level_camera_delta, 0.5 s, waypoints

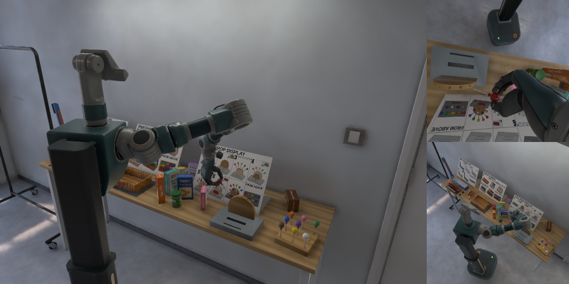R 30 695 1259, 58 74 35, -64 67 -37, 17, tips 14 29 124, 24 61 125, 6 62 125, -10 43 56, -22 42 51. Base. Camera 884, 0 36 93, 100 -1 0

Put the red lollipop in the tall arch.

R504510496500499501486t501517495i498493498m500492497r500500500l500500500 B500499500
